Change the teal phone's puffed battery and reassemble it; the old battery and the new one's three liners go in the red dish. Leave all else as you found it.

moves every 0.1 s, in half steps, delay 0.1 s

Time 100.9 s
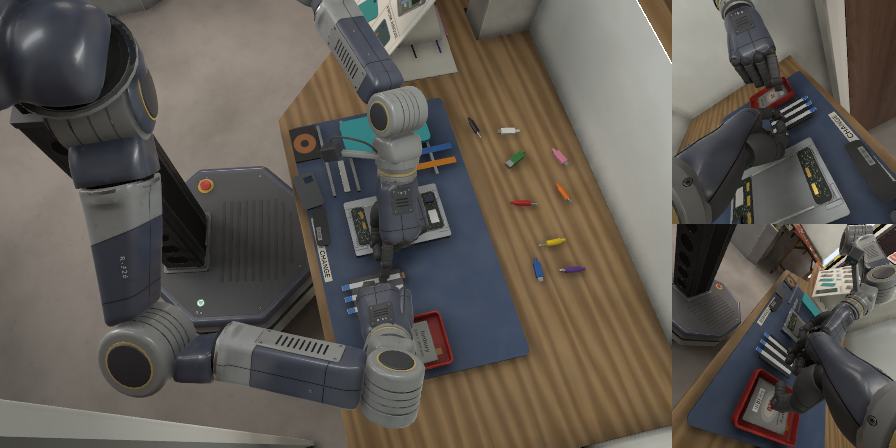C568 R510711298517598503482500598013t517527607i517567608m506544574r490540566l479539559e437667281 L512718332486599492478505597000t533422595i529390621m505460564r490463559l478463554e485668434

R467514524t500504500i500496500
R469514522t500498498i501494497m500500499r500500499e472512511
R472512520t500498500i500498500m500500501r500501500
R478510517t500500499i500498499m500500501
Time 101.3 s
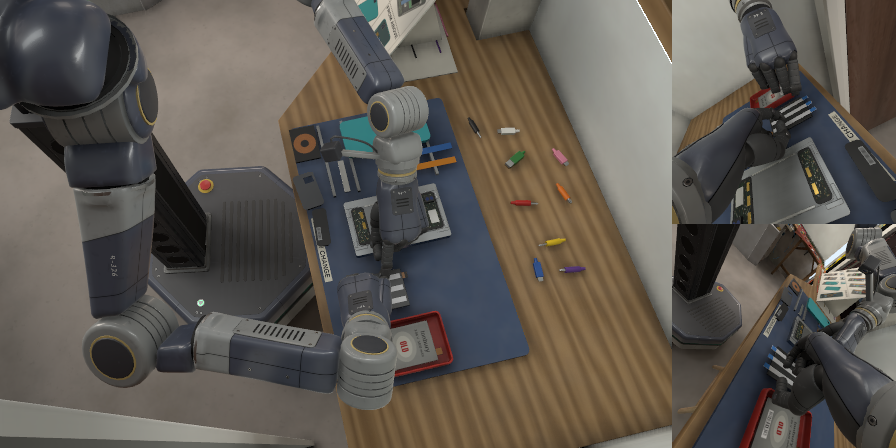C568 R503714302517598503482500598007t517530606i518560607m506544574r490540566l479539559e430671285 L513718332486599492478505597000t533422595i529390621m505460564r490463559l478463554e485668433

R482512513t501509497i502492497m500500498r500500498l500500499
R488514508t500502500i500501500m499500500r500499500l500499500
R494514505t500500501m500500501
R497512503r500500501l500500501
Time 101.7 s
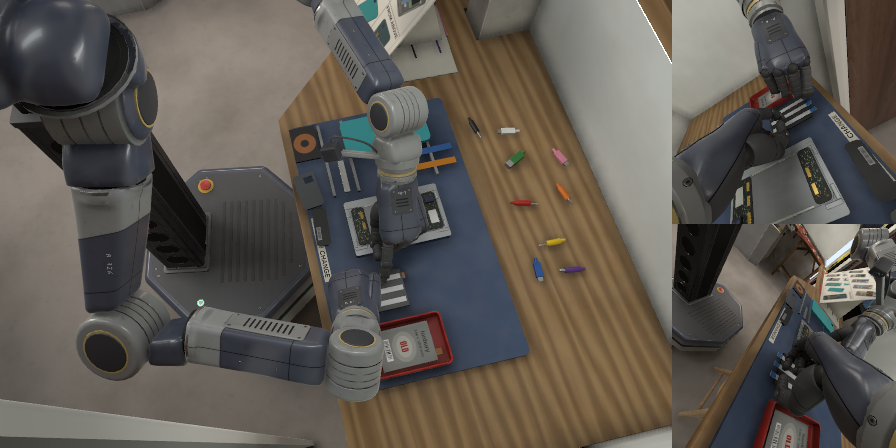C568 R500718305517599504482500598002t518534605i519558606m506544573r490540565l479539559e426674287 L512718332486599492478505597000t533422595i529390621m505460564r490463559l478463554e485668433

Ri499502501
R499500501
hold
hold
R499512501 L499508501
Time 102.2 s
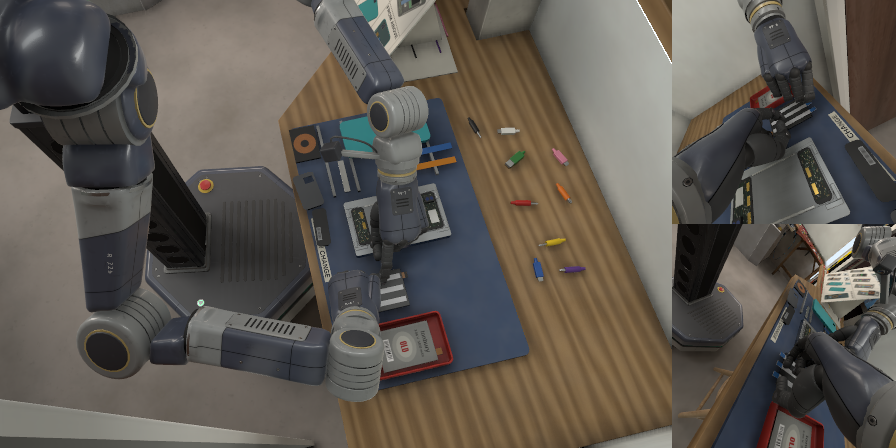C568 R500719305517599504482499598006t518532606i518562608m506544575r490540566l478539560e426674288 L512718332486599492478505597000t533422595i529390621m505460564r490463559l478463554e485668433

R499524501 L498516504
R499522501 L498516504
R499514501 L498512504
R497508503 L497512503
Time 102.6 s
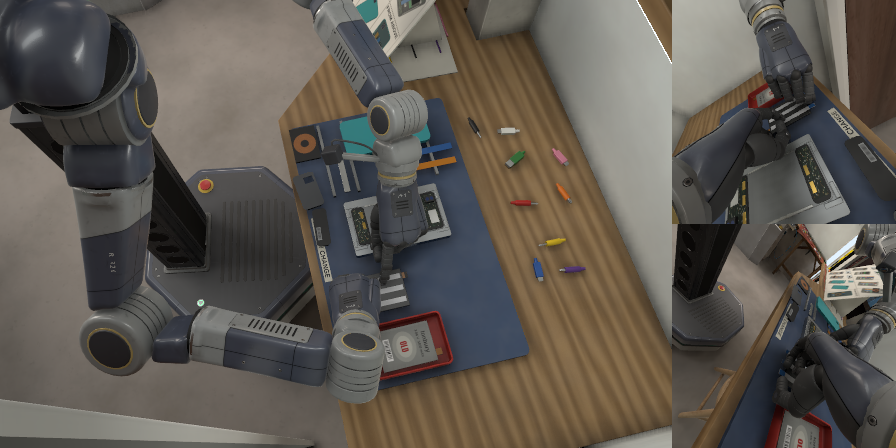C568 R501723305517598504482499598006t518532606i518561607m506544575r490540566l478539560e426675289 L513721332486599491478505597000t533422595i529390621m505460564r490463559l478463554e485668433

L497514503501502499500
hold
Ri500502502 Li499502501
hold
